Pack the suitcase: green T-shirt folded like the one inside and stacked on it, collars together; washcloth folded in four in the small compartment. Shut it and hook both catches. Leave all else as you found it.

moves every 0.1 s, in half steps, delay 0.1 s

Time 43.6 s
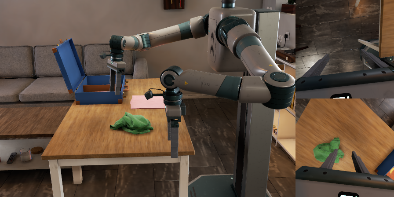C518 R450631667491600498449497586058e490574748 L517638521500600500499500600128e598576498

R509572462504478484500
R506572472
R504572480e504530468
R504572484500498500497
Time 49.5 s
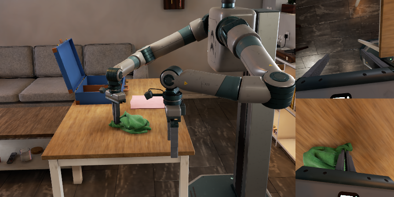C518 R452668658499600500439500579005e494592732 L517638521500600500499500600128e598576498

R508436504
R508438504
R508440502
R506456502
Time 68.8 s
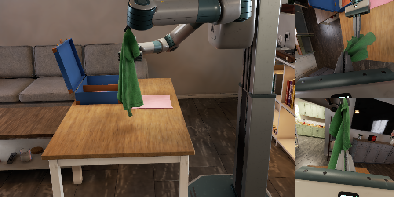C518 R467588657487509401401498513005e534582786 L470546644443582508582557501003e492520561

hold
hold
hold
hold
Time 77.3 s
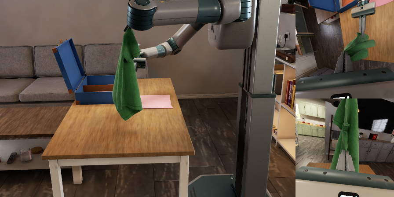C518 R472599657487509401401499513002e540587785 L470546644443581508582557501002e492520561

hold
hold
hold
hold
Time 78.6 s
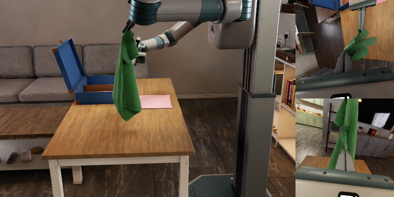C518 R470595662481526405402489517002e535575792 L469547639441580508581559501002e495515554

R483468548540512517500e457362539 L489504458e533476442
R485466544540512517500e472396526 L489506460502500504500e531494448
R481460540542512517500e478426514 L487510462
R478456534542514517500e476444502 L482514466500500504500
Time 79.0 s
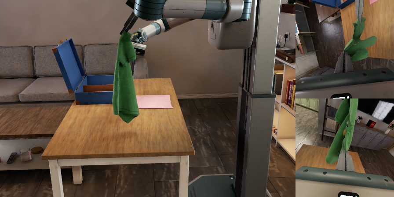C518 R467591669472543414405476519002e527552800 L466548633440580508580560501002e500510545

R472450530542514517500e472456494 L480516468500500504500
R470448530542514517500e466456486 L478516470500500504500
R470446530542514517500e460454479 L478518470500500506500
R472446530542514519500e456450473 L480518472
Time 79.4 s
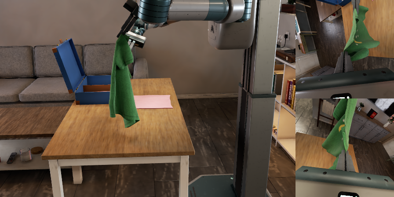C518 R463584674463558428408464518002e524544801 L463551628439579508579561501002e504513539

R472444530544514519500 L480518470500500506500
R474444528544514519500 L480516472
R476448522542512517500 L480516476502500504500
R476450516540512517500 L478516482500502504500
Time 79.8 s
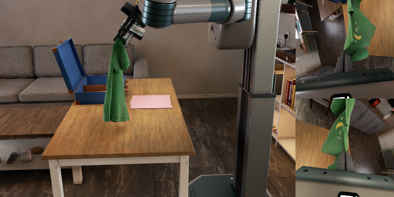C518 R458575679452569446414451515002e517536797 L459554623437577508577563501002e507516535

R476454510540512517500 L478514488500502506500
R478454506540512517500 L478514490
R478454506540512517500 L480514490500500504500
R480454506540512515500 L480514490502500504500
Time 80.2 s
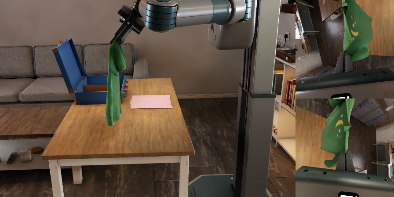C518 R454568681443574464419442509002e508527789 L455557621435576509576565501002e509519532

R478452508540512517500 L480514490502500504500
R480454506538512515500 L480512490500500506500e506530494
R486464506528510512500 Le502526500
R494478504 L494504496
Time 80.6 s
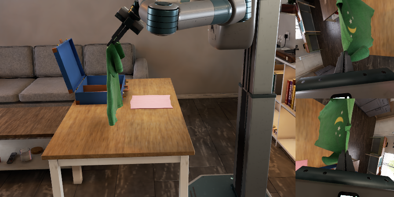C518 R450561681435574484424434500002e500518778 L452559619434574509575567501002e510522531

hold
hold
hold
hold
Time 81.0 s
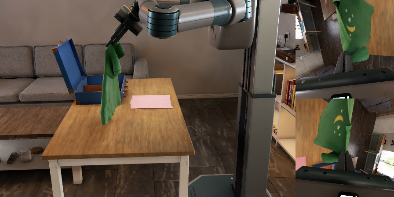C518 R450560682433574488426433499002e497515774 L451560619433574509574567501002e510524531

hold
hold
hold
hold
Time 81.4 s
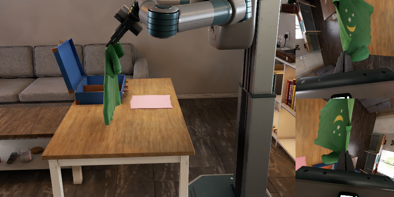C518 R450560682433574488426433499002e497515774 L451560619433574509574567501002e510524531

L502498500500500500500
hold
hold
hold
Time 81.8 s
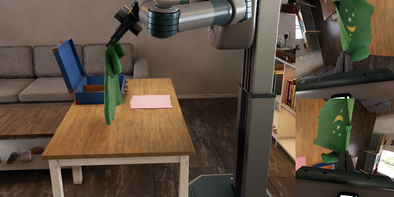C518 R450560682433574488426433499002e497515774 L451560619433574509574567501002e510524531

hold
hold
hold
hold
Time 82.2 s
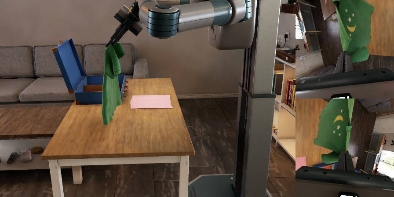C518 R450560682433574488426433499002e497515774 L451560619433574509574567501002e510524531

hold
hold
hold
hold
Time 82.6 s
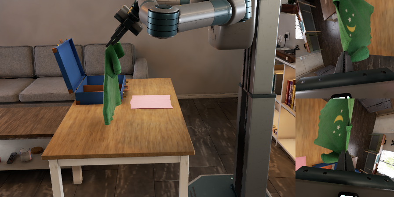C518 R450560682433574488426433499002e497515774 L451560619433574509574567501002e510524531

hold
hold
R482502500508492496500 L482502502492508496500
R462508497514484492500 L462506503486516492500
R444512497520478490500 L444512503480522488500
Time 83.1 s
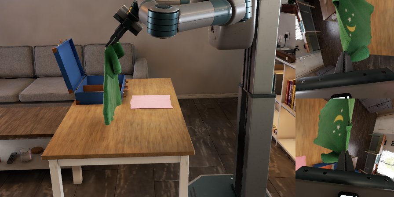C518 R448560682434575489425434496002e497515774 L450560619434575509575566498002e510524531

R436514497522474488500 L436514503478524488500
R434514497524474488500 L434514503478526488500
R436512497524474488500e486482474 L436512501478526488500
R436512499524474488500e484480468 L438512501478526488500
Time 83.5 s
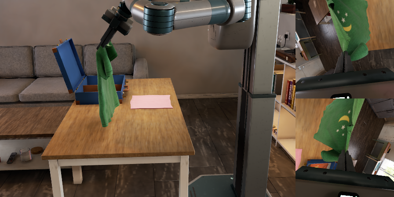C518 R438563681441580490422441478002e496513771 L439563619441580508578559481002e507522534

R436510499522474488500 L436512501476526490500
R436512499522474488500 L436512501476526490500
R436512499522474488500 L434512501476526488500
R436512499524474488500 L434512501476526488500
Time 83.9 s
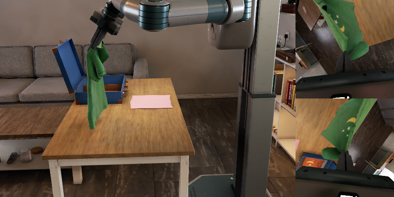C518 R427565681448585493423450460002e493510766 L429565619448585506578550463002e503519540

R434512499524474490500 L436512501476526488500
R436512499524474490500 L436510501476526488500
R440512499522476490500 L440510499478524490500
R456506499516482492500 L458508499484518492500
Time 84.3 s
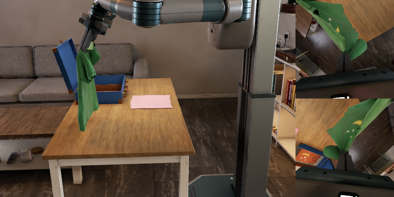C518 R417568681455589497427461444002e490509758 L418567620455589501575538446002e498517548

L478502500
hold
hold
hold
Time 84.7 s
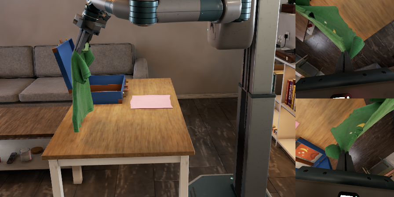C518 R412568680458591499430467437002e488508752 L414568620458591499572533440002e495516553

hold
R502500502
hold
R502500504
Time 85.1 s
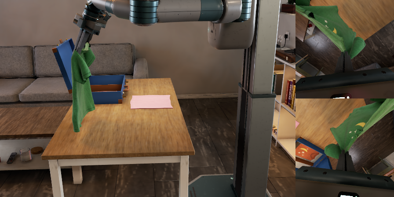C518 R412568680458591499430467437002e488508752 L414568620458591499572533440002e495516554

R502500504
hold
L502498500
hold
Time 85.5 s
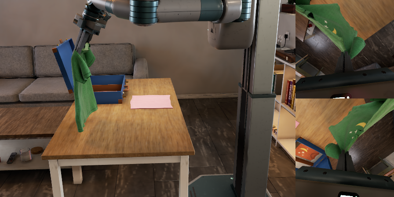C518 R412569681458591499430466437002e488508752 L414568620458591499572533440002e495516554

hold
hold
R504498502
hold
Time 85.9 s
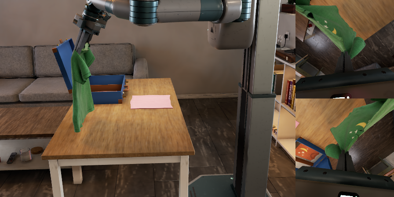C518 R412569681458591499430466437002e488509752 L413568620458591499572533440002e495516554

hold
hold
hold
hold
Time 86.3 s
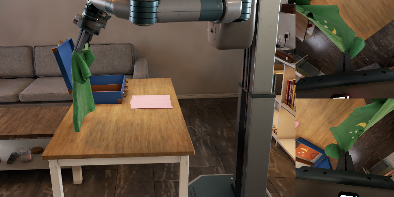C518 R412569681458591499430466437002e488509753 L413568620458591499572533440002e495516554

hold
hold
hold
hold
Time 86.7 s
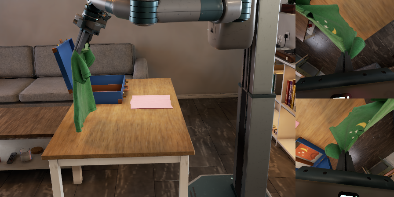C518 R412569681458591499430466437002e488509753 L413568620458591499572533440002e495516554

hold
hold
hold
hold
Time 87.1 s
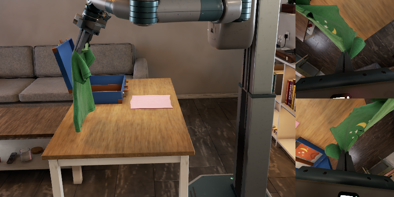C518 R412569681458591499430466437002e488509753 L413568620458591499572533440002e495516554

hold
R510518500 L510518500
R518538500 L518538500
R524556500 L524556500
R528562502e500530508 L528562502e504530490
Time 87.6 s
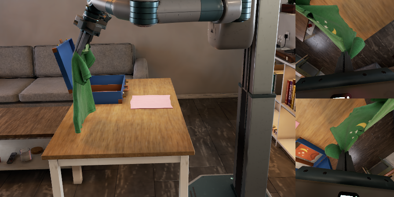C518 R413571681458591499430467437002e488510753 L414571620458591499572533440002e495517553

R536560503 L536560501
R548556501500500502500 L548556501500500502500
R558552501 L556554501
R562552501500500502500 L562552501
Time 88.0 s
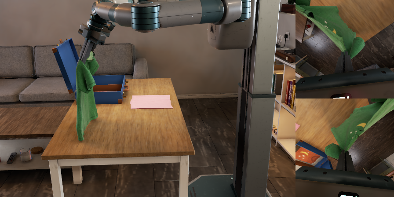C518 R418581681457590499430466437002e489514756 L419580620457590499572534440002e497522550

R562552503500500502500 L562552501500502502500
R562554503500500502500 L562552503498502502500
R562552503500500502500 L562552501498500504500
R562552503500498502500 L564552503
